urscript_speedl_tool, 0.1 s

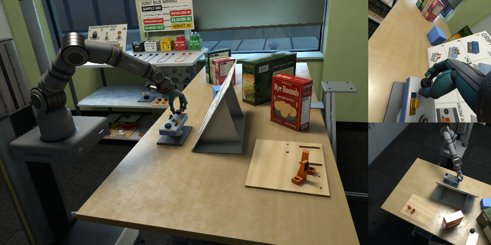R -73 491 1216, -1 100 -4, 76 3 65, 31, tips 13 17 105, 20 60 105, 5 61 105. Base. Camera 586, -4 41 91, 100 9 0

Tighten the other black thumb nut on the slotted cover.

speedl(in_tool([0.011, -0.002, 0.006, -0.02, -0.01, -2.04]), a=5)
rq_move(156)
set_thumb([0.000, 0.000, 0.000])
set_index([0.000, 0.000, 0.000])
set_middle([0.000, 0.000, 0.000])
set_base([0.000, 0.000, 0.00])
